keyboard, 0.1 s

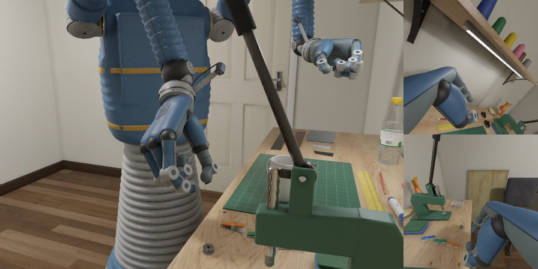R -5 269 619, 42 86 -28, -56 1 -83, 16, tips 29 45 176, 31 104 178, 11 70 120, -18 64 107. L 409 32 961, -38 40 -84, -89 10 45, 16, tips 27 -44 198, 29 -100 200, 11 -70 120, -18 -64 106. Camera 344, 0 24 97, 100 0 0

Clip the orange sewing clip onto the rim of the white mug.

R> d1 f4 s1 x2 thumb 0 4 -1 index 0 2 1 middle 0 0 1 L> x6 thumb 0 -1 0 index 0 -1 1
